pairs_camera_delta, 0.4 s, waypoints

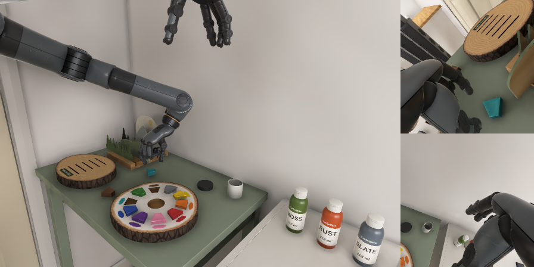R -13 -198 529, -3 94 33, 83 -16 53, 96, tips 17 -13 122, 29 106 123, 6 107 125, -18 107 121. L -166 94 897, -3 95 32, 82 -16 55, 24, tips 16 -18 123, 26 -74 125, 6 -44 74, -13 -40 66. Camera 453, 3 -94 -33

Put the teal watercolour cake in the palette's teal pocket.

R: position x=-1 y=-1 z=-1 thumb thumb_x=+0 thumb_y=+0 thumb_z=+0 | L: position x=-6 y=+6 z=+25 rotation rx=+0.3 ry=+6.4 rz=+2.4 grip=+1 thumb thumb_x=+0 thumb_y=+0 thumb_z=+0 index index_x=+0 index_y=+0 index_z=+0 middle middle_x=+0 middle_y=+0 middle_z=+0 ring ring_x=+0 ring_y=+0 ring_z=+0
